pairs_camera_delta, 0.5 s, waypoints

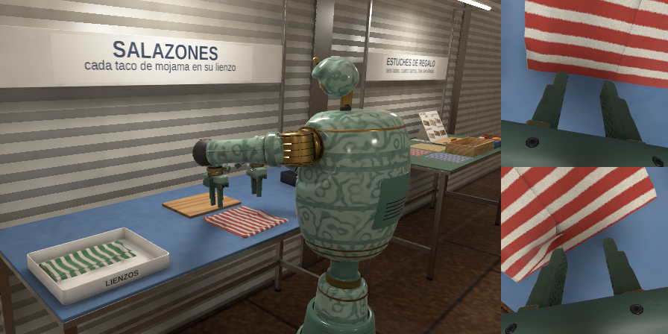R 26 114 1849, 0 97 22, -45 -20 87, 38. L -139 150 1714, 3 98 18, 70 11 -71, 35. Base. Camera 643, 2 -97 -24

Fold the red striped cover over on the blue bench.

R: position x=-22 y=-5 z=+12 rotation rx=+0.9 ry=-17.0 rz=-2.6 | L: position x=-3 y=-9 z=+7 rotation rx=+3.4 ry=-0.6 rz=+3.0 grip=+3 | base forward=+0 left=+0 turn_left=+0.0
